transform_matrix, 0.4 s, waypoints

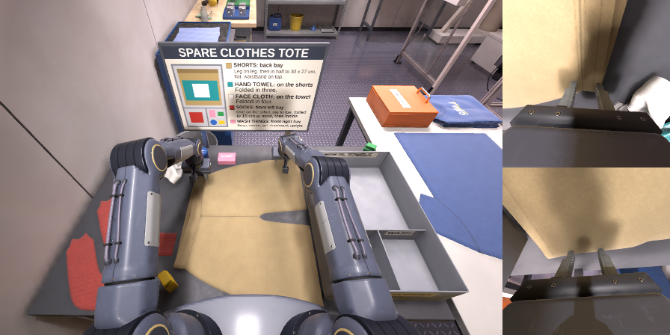R 778 -145 17, 47 0 -88, 0 100 0, 44. L 666 222 16, 17 0 -98, 0 100 0, 36. Base. Head 0 49. Camera 52 0 785, 66 0 -75, 0 -100 0
right matrix: -0.880 0.004 0.475 0.778 0.002 1.000 -0.004 -0.145 -0.475 -0.002 -0.880 0.017; gripper: 0.044
left matrix: -0.985 -0.001 0.173 0.666 0.000 1.000 0.004 0.222 -0.173 0.004 -0.985 0.016; gripper: 0.036
base: 0.000 0.000 0.000
head: 0.001 0.850

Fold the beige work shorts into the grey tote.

right matrix: -0.882 0.003 0.471 0.778 0.004 1.000 0.000 -0.142 -0.471 0.002 -0.882 0.014; gripper: 0.025
left matrix: -0.985 -0.001 0.174 0.666 -0.001 1.000 -0.002 0.219 -0.174 -0.003 -0.985 0.013; gripper: 0.022
base: 0.001 0.000 0.000
head: 0.002 0.848
